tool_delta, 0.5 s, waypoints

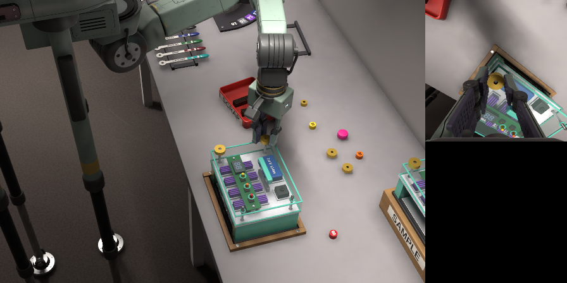R 126 1007 963, 0 100 0, 80 0 -60, 23. Base. Camera 1135, 0 73 68, 100 0 0

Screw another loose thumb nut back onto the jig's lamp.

R500500500500500625491 B500500500
